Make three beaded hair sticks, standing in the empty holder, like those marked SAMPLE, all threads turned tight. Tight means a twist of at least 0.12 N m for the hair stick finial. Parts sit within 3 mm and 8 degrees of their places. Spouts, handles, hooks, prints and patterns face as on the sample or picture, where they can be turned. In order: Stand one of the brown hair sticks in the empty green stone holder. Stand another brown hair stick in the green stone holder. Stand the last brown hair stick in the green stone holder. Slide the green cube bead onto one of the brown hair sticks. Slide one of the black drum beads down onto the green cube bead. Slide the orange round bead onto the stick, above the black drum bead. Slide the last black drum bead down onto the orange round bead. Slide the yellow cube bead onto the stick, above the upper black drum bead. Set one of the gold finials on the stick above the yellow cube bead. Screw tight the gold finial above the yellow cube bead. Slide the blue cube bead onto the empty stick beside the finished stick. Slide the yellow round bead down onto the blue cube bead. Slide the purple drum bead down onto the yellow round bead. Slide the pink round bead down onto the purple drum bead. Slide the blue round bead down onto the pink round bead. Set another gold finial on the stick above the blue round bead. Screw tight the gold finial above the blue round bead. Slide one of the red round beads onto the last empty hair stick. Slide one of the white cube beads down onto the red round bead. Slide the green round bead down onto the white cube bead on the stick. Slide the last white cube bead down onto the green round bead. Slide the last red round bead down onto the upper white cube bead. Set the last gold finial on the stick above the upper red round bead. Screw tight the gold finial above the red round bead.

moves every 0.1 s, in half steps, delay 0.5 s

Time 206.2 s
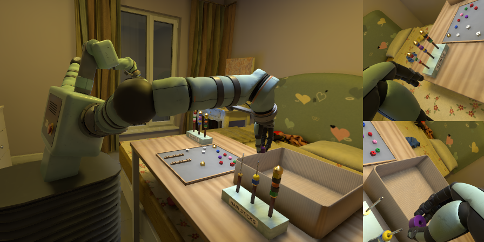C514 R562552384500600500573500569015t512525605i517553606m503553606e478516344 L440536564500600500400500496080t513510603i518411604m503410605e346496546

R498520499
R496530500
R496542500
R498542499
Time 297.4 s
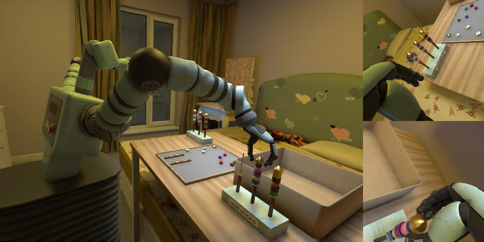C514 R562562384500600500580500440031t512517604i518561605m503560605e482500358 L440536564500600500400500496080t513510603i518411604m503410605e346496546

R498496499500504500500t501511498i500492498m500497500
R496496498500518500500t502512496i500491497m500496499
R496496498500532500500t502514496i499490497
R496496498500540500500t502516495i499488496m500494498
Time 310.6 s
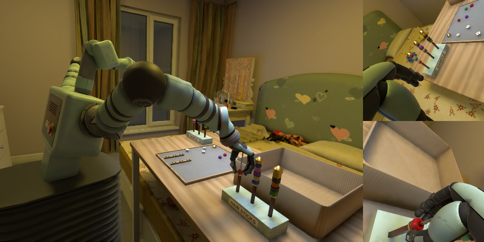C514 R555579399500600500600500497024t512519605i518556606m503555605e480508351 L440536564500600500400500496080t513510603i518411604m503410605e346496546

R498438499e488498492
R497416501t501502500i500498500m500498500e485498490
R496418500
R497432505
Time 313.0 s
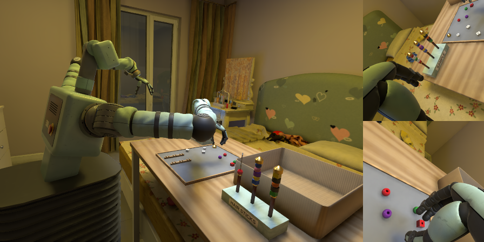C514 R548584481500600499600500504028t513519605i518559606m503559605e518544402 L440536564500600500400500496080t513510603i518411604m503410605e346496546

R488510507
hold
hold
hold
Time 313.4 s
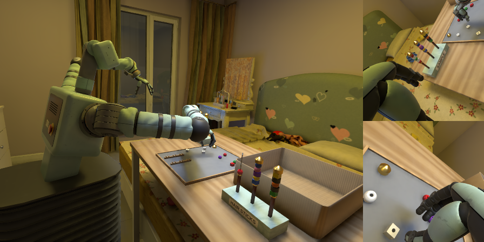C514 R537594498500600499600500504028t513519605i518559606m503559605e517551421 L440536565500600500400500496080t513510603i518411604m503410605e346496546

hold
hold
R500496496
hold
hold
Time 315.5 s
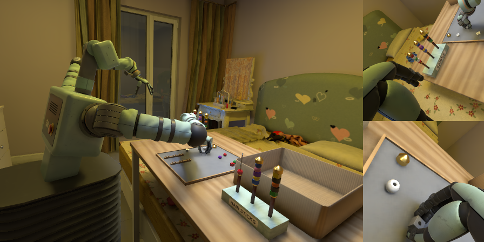C514 R536605500500600500600500505016t513524605i518552606m503554605e515557423 L440536565500600500400500496080t513510603i518411604m503410605e346496546

R502448487t501514496i500491497
R502430477
R506414459499500502500
R510404441t502512497i499491497m501496499
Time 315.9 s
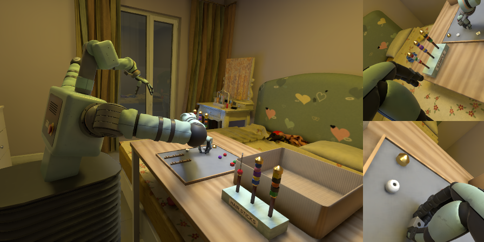C514 R536604500500600500600500505013t513524605i518549606m503550606e515557423 L440536564500600500400500496080t513510603i518411604m503410605e346496546

R513404426
R514406420
R514410414
R516416410
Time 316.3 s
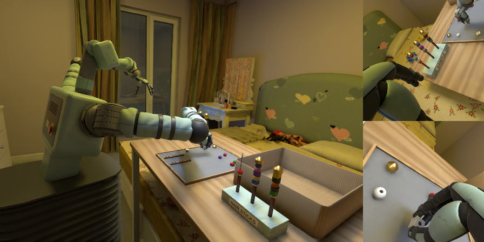C514 R536594498500600500600500505012t512526604i518549606m503551605e516551421 L440536565500600500400500496080t513510603i518411604m503410605e346496546

R518420407500498500500
R518426402499496502500
R518434396499488502500
R519440394500478500500
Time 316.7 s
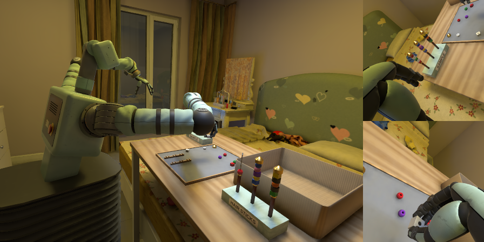C514 R539574483500600500600500505012t512526605i518549606m504551605e518539407 L440536564500600500400500496080t513510603i518411604m503410605e346496546

R519450390499472502500t503513496
R519458385499468502500
R520470383500464500500
R520478383500462500500
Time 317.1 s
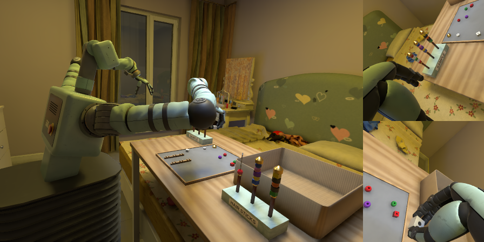C514 R542557463500600500600500507012t512526605i518549606m504551605e515529387 L440536564500600500400500496080t513510603i518411604m503410605e346496546

R520492383500464500500e411456445
R521506386501468498500e431482459
R520522397501474498500e452498471
R515530412498482499500e470506479
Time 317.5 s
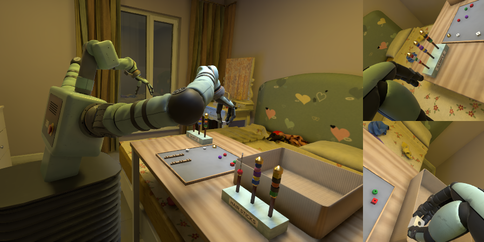C514 R547547438499600500596501527011t513526605i518549606m504551605e500520363 L440535564500600500400500496080t513510603i518411604m503410605e346496546

R509528440498490499500
R504520469
R500508487
hold
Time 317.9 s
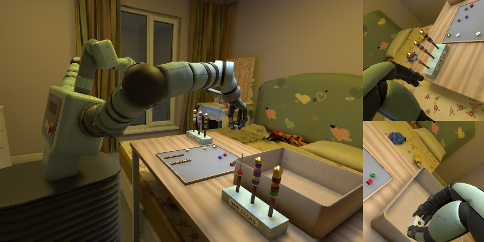C514 R551545413499600501586500551011t513526605i518549606m504551605e479509349 L440535564500600500400500496080t513510603i518411604m503410605e346496546

R497498501
hold
hold
hold
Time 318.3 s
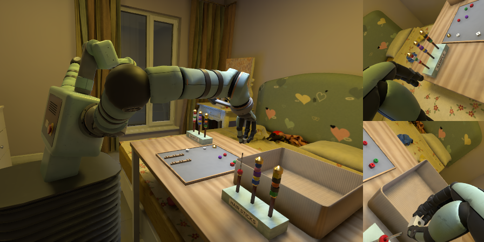C514 R554552399500600501581500559011t513526605i518549606m504551605e474510345 L440535564500600500400500496080t513510603i518411604m503410605e346496546

R496496500
R495496502
hold
hold
hold
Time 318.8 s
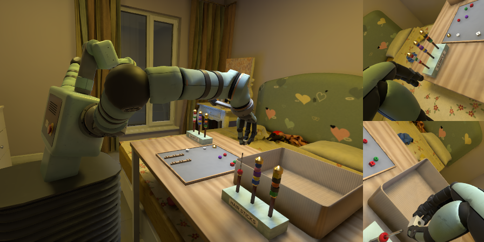C514 R554552398500600501581500558011t513526605i518549606m504551605e474510345 L440535564500600500400500496080t513510603i518411604m503410605e346496546

R501502498498508499500
R501510498498518499500
R501520498500518500500
R499526497500514500500
R498526499
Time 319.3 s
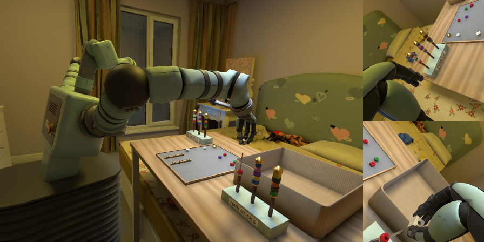C514 R554552399500600501581500558011t513526605i518549606m504551605e473510345 L440535564500600500400500496080t513510603i518411604m503410605e346496546

R498522499
R498526499500502500500
R497532501
R496542503
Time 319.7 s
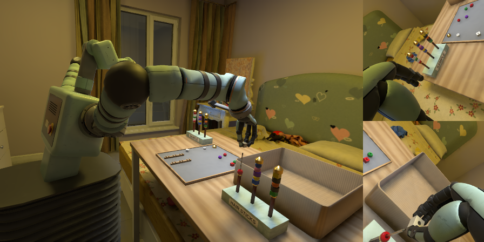C514 R554555398500600500586500550011t513526605i518549606m504551605e473509346 L440536564500600500400500496080t513510603i518411604m503410605e346496546

R497550501
R496546500
R496534500t502509498i499493498m500497499
R498518499t501503499i500498499m500499499
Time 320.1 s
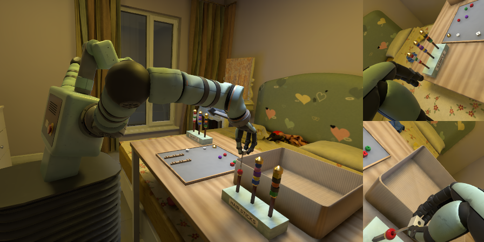C514 R555562398500600500588501547011t513526605i518549606m504551605e474508346 L440535564500600500400500496080t513510603i518411604m503410605e346496546

R498506499t500499500i500501500m500501500
Ri500501500m500502500
Rt500499500i500502500m500502500
Rt500498500i500502500m500503500
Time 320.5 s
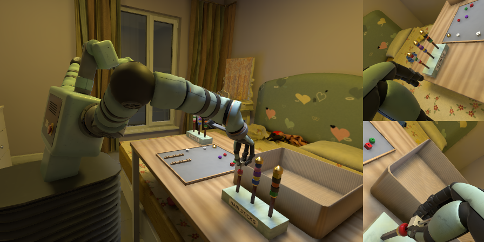C514 R554573399499600500588501547011t513526605i518549606m504551605e476509347 L440536564500600500400500496080t513510603i518411604m503410605e346496546

Rt500494500i500507499m500506500
Rt499494500i500509499m500507500
Rt499497500i499507500m500505500
Ri499503500
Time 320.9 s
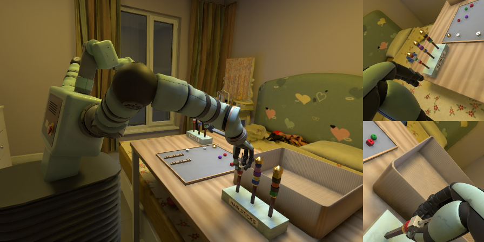C514 R554576399500600500588501547014t514524605i518551606m504552605e476509347 L440535564500600500400500496080t513510603i518411604m503410605e346496546

R497494501
R497482501501500498500
R498466499
R498442499
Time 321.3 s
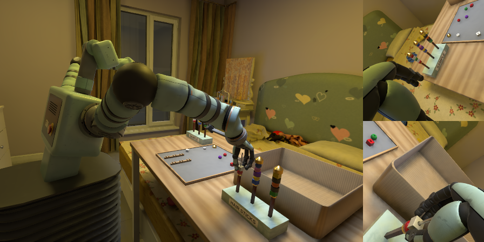C514 R554576399499600500588501547025t513520605i518557605m504558605e477509347 L440536564500600500400500496080t513510603i518411604m503410605e346496546

R498422499t500499500i500502500m500501500
R498424504e497502496
R500438513i500501500
R509458542t500499500
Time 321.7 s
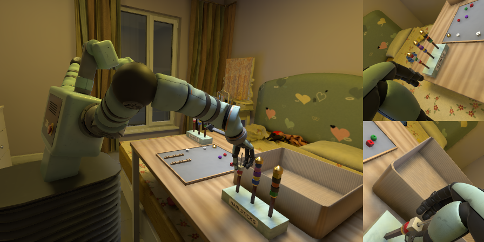C514 R554574399500600500588500547028t513519605i518560605m504560605e476509347 L440536564500600500400500496080t513510603i518411604m503410605e346496546

R514480573
R519500595
R523518606
R524532609
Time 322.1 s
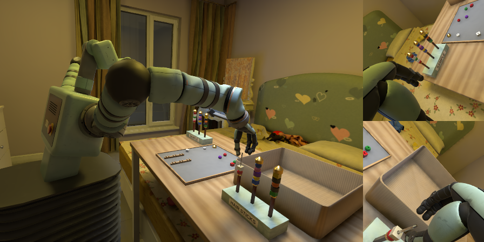C514 R554560399500600500588500547030t513519605i518561605m504561605e474508346 L440535564500600500400500496080t513510603i518411604m503410605e346496546

R522540608
R520548602501502498500
R519556600501506498500
R518562597501510498500
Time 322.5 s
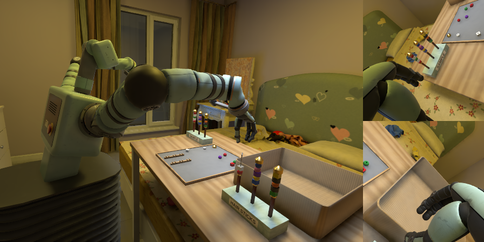C514 R558555414500600500588500547030t512518605i518561605m504561605e484511351 L440536564500600500400500496080t513510603i518411604m503410605e346496546

R519566595499512497500e552556587
R517572590499512497500
R515574585502512496500
R514572573502510496500
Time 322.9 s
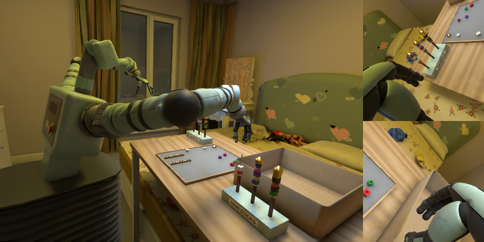C514 R564565437499600500589501546031t513518605i518561605m504561605e502523364 L440536564500600500400500496080t513510603i518411604m503410605e346496546

R512566559501508498500
R506550538
R502532519
R501514507
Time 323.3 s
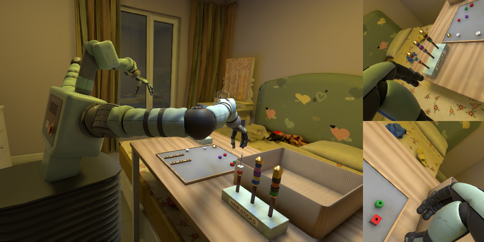C514 R569580458499600499592501538031t513518605i518561605m504561605e514536382 L440536564500600500400500496080t513510603i518411604m503410605e346497546

hold
hold
hold
hold
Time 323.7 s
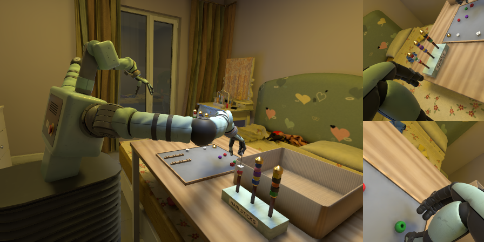C514 R572594472500600500595500532031t513518605i518561605m504561605e518546396 L440536564500600500400500496080t513510603i518411604m503410605e346497546

hold
R499496497
hold
R499496497
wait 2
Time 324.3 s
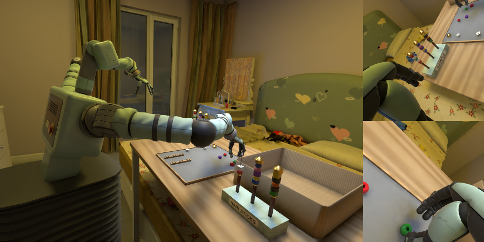C514 R572597473500600500595500533031t513518605i518561605m504561605e518547397 L440536564500600500400500496080t513510603i518411604m503410605e346497546

R499506497
R497516496
R497526496
R499530497t500504500i500497500m500497500
R498524499t500506500i500495500m500495500
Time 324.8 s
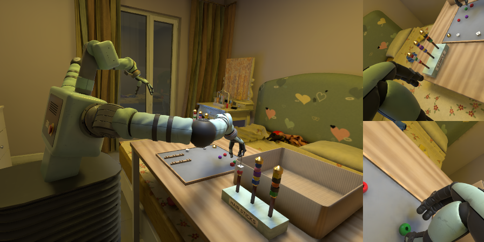C514 R572597473500600500595500533031t513518605i518561605m504561605e518547397 L440536564500600500400500496080t513510603i518411604m503410605e346497546

R497512501t500506500i500495500m500495500
R498504499t500505500i500495500m500495500
Rt500505500i500495500m500495500
Rt500505500i500494500m500495500
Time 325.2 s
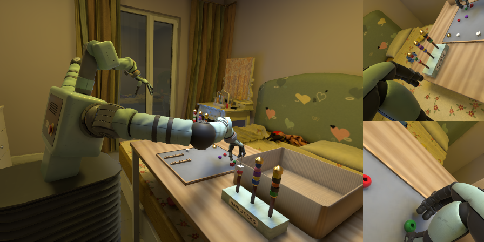C514 R572602472500600500595500533030t513518605i518561605m504561605e518549397 L440536564500600500400500496080t513510603i518411604m503410605e346497546

Rt500506500i500494500m500495500
R498496499t500501500i500500499m500494500
R498484499t500505499i500497499m500499500
R497466496499502502500t501509497i500494498m500499498
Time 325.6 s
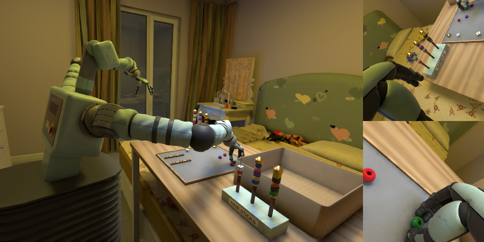C514 R572605472500600500594500533018t513524605i518555605m504555605e518551397 L440535564500600500400500496080t513510603i518411604m503410605e346497546

R495440487t501513496i500492498m500498498
R491422472500506500500t501510497
R485410447500516500500
R481404427500524500500t501510497
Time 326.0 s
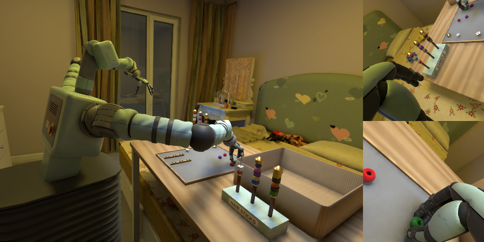C514 R572604472500600500595500533014t513525606i518553606m503550606e518551397 L440536564500600500400500496080t513510603i518411604m503410605e346497546

R479404413500530500500t501512496i499491497m500496498
R476410407499532502500
R476416402497530501500
R475420398498526499500
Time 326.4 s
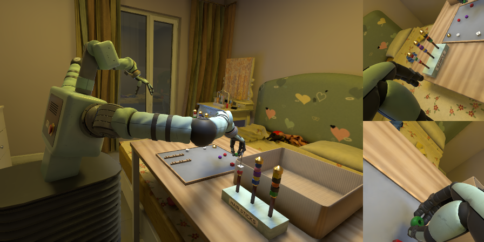C514 R571591468500600500596500529012t513527605i518552606m503551605e517545394 L440536564500600500400500496080t513510603i518411604m503410605e346497546

R474428392499516502500
R472436387
R471444384
R472452383
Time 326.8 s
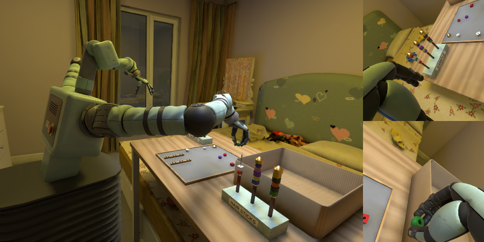C514 R566571449500600500600500507012t513527605i518552606m503550605e513533380 L440535564500600500400500496080t513510603i518411604m503410605e346497546

R473466388e416460440
R475480399e424474451
R481494427
R489504457
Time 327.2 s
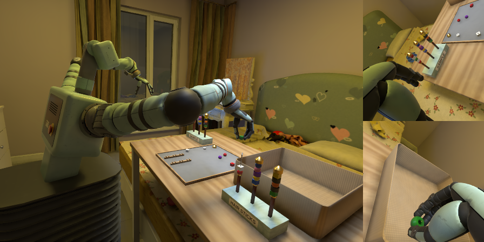C514 R561557425500600500600500497012t513527605i518552606m503550605e501521363 L440536564500600500400500496080t513510603i518411604m503410605e346497547

R495504482
R498500495
hold
hold
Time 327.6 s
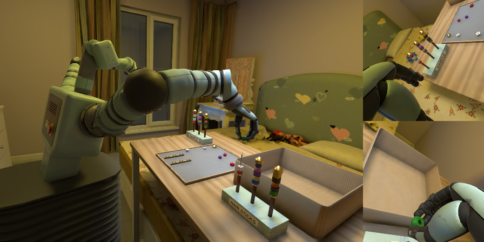C514 R555551402500600500600500497012t513527605i518552606m503550605e481512349 L440535564500600500400500496080t513510603i518411604m503410605e346496546

hold
hold
R497496501
hold
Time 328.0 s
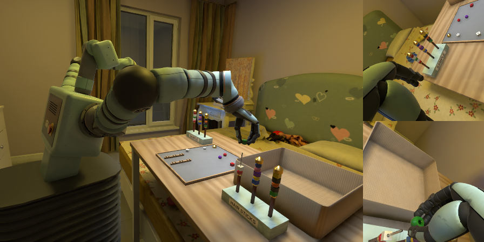C514 R554552399499600500600501497012t513527605i518552606m503550605e477511347 L440536564500600500400500496080t513510603i518411604m503410605e346496546

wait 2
R495506497501500498500
R495516497
R496522498
R496524498
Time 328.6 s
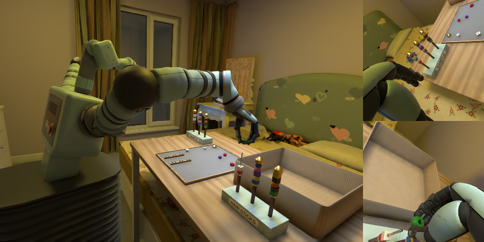C514 R554552399499600500600501497012t513527605i518552606m503550605e477511347 L440536564500600500400500496080t513510603i518411604m503410605e346496546

R496522498
R498518499
R497520501
R497524501
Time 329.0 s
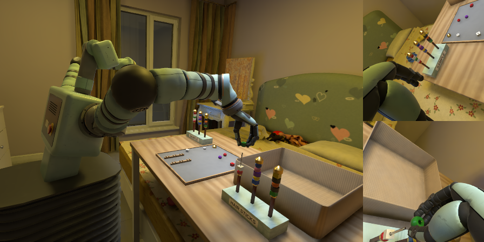C514 R554555398500600500600500497012t513527605i518552606m503550605e476510347 L440535564500600500400500496080t513510603i518411604m503410605e346496546

R498532499
R498540499
R498536499
R497526501t501509498i499493498m501498500
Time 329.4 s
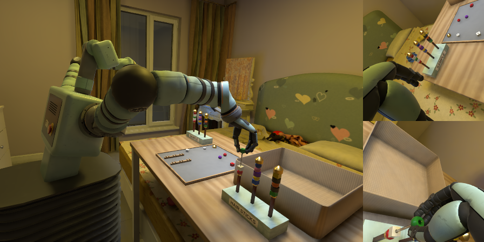C514 R554561398500600500600500497012t513527605i518552606m503550605e476510347 L440535564500600500400500496080t513510603i518411604m503410605e346496546

R497512501t500503499i500498499m500499500
R498504499t500499500i500501500m500501500
Rt500499500i500501500
Rt500499500i500502500m500502500
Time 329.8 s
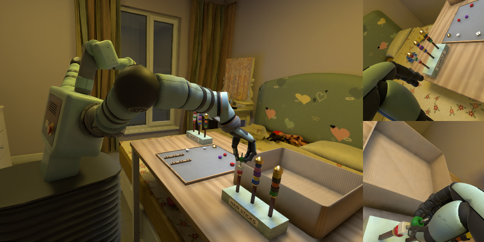C514 R554569398500600500600500497012t513527605i518552606m503550605e477510347 L440536564500600500400500496080t513510603i518411604m503410605e346496546

Rt500498500i500503500m500503500
Rt500495500i500506500m500506500
Rt500493500i500507500m500508500
hold
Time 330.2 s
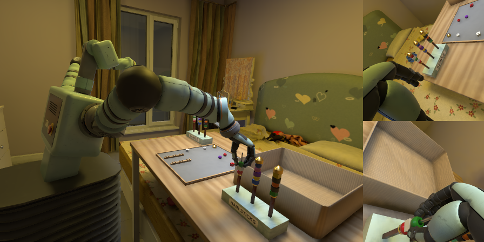C514 R554572399500600500600500497015t513525605i518553606m503551605e478511348 L440535564500600500400500496080t513510603i518411604m503410605e346496546

hold
hold
R498482499
R498466499e499504497
R496446498e495504496
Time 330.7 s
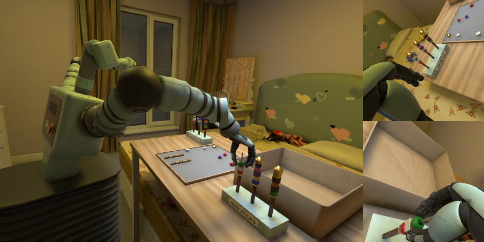C514 R554572399500600500600500497025t512521605i518559606m503557605e478511348 L440536564500600500400500496080t513510603i518411604m503410605e346496546

R495430502t500501500i500498500m500499500e496502498
R492436512
R486452529500496500500
R476470560500480500500
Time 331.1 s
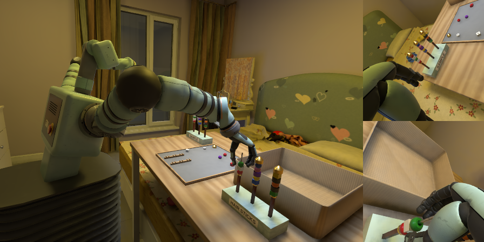C514 R554571399500600500600500497031t512518605i518562606m503561605e478511348 L440536564500600500400500496080t513510603i518411604m503410605e346496546

R463484587500462500500
R456498601501446498500
R456508607500434500500
R457516606500428500500
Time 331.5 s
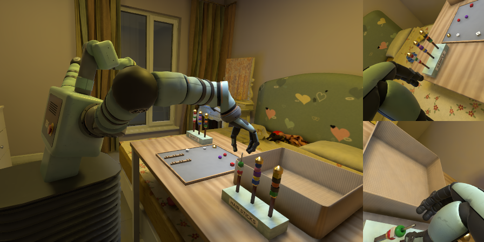C514 R553559400500600500600500497030t512518605i518560606m503560605e477511347 L440535564500600500400500496080t513510603i518411604m503410605e346496546

R455522605502426501500
R455528605502428501500
R457534606502430501500
R457538606502440501500
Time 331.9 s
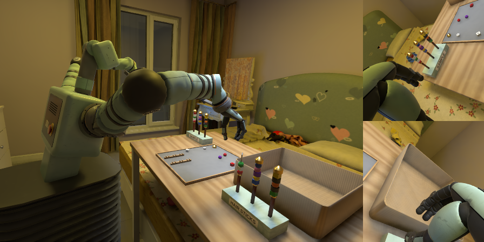C514 R547555417501600500597499524029t512518605i518560606m503560605e482512349 L440536564500600500400500496080t513510603i518411604m503410605e346496546

R455542605502454501500e566532571
R456546603502474501500
R456548603
R456554601
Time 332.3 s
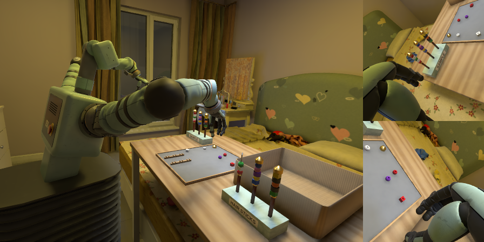C514 R537560441501600499571500571029t512518605i518560606m503560605e492516356 L440535564500600500400500496080t513510603i518411604m503410605e346496546

R459556600
R461560597
R461564592
R462562584e515544595
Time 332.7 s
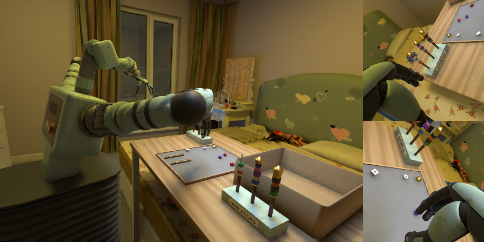C514 R528570464500600499543500591029t512518605i518560606m503560605e506523370 L440535564500600500400500496080t513510603i518411604m503410605e346496546

R468558571
R478544547
R486530524
R494514508501500498500
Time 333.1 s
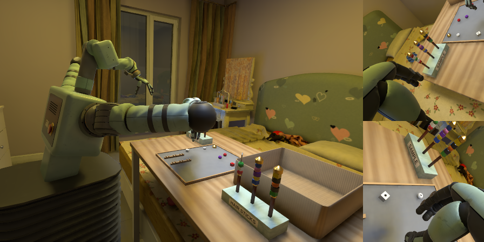C514 R520582486500600499542501591029t512518605i518560606m503560605e516533391 L440536564500600500400500496080t513510603i518411604m503410605e346496546

hold
hold
hold
hold
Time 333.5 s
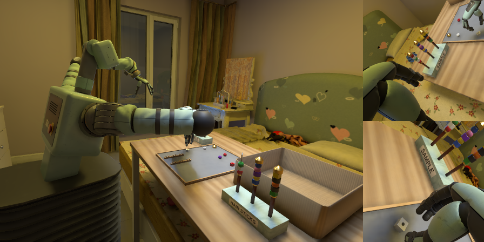C514 R514595502500600499542501591029t512518605i518560606m503560605e518542408 L440536565500600500400500496080t513510603i518411604m503410605e346496546

hold
R501498498
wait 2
R499496497
hold
